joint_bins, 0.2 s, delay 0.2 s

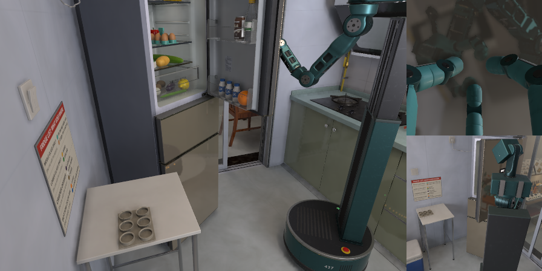R joints 27 29 108 51 -98 -90, 564 16 1289, 37 93 -6, -60 29 75, 30, tips 0 -23 152, 21 12 153, -20 12 152. Torso joints 839. Base. Camera 333 1501 1529, 31 -85 -42, -94 -33 -2

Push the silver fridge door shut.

108 129 130 105 136 168 54 128 128 128 128 128 128 128 128 128 128 128 128 128
